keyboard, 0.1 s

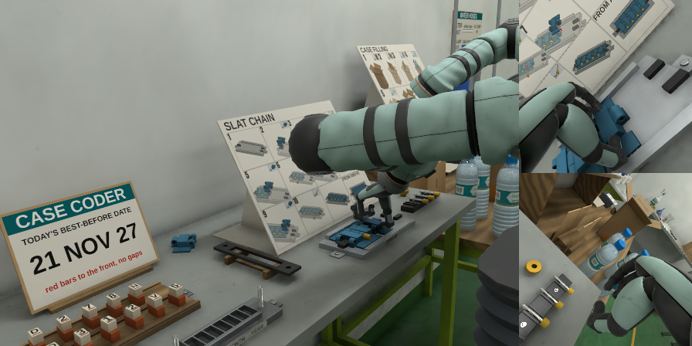R 433 263 1117, 0 100 0, 67 0 74, 11, tips 15 23 90, 14 56 92, 5 36 62. L 229 377 951, 0 100 0, 74 0 -67, 24, tips 14 -14 91, 14 -63 91, 5 -38 52. Base. Camera 395, -1 25 97, 100 5 0

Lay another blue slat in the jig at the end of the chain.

L> a1 s2 x15
